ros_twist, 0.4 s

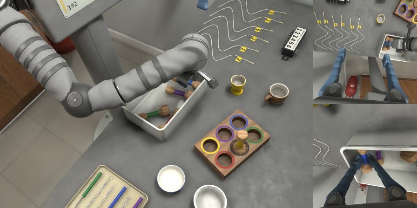R 422 113 55, -34 17 -93, 19 -95 -24, 16. L 404 280 308, 0 0 -100, 15 -99 0, 124. Camera 898 -313 860, -49 29 -82, 67 73 -14

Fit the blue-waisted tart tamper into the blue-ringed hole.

right_twist: {linear: {x: 0.005, y: -0.027, z: 0.139}, angular: {x: 0.42, y: -0.47, z: 0.28}}
right_gripper: {position: 0.000}
left_twist: {linear: {x: 0.000, y: 0.000, z: 0.000}, angular: {x: 0.00, y: 0.00, z: 0.00}}
left_gripper: {position: 0.124}
